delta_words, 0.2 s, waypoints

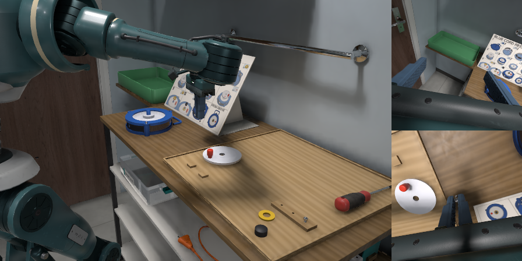R 13 348 998, 0 100 2, -44 -1 90, 7. L -593 41 1247, 58 38 72, 78 1 -63, 110. Base. Camera 459, 0 38 93, 100 0 0

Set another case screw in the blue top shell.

R left 26 up 1 away 50 ccw 11 close 7 L right 0 B500500500
